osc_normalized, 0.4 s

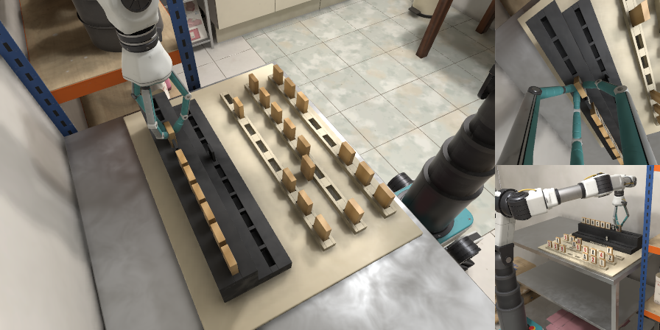R 712 -281 953, 5 1 -100, -52 86 -2, 10, tips 0 -9 198, 17 9 200, -6 1 199. Base. Camera 749 209 1457, -23 -53 -81, -89 46 -5

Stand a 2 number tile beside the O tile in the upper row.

[-0.014, -0.003, 0.153, 0.000, 0.000, 0.000, 0.61, 0.000, -0.079, 0.007, 0.055, 0.041, -0.003, -0.090, 0.058, 0.001, 0.000, 0.000, 0.000]
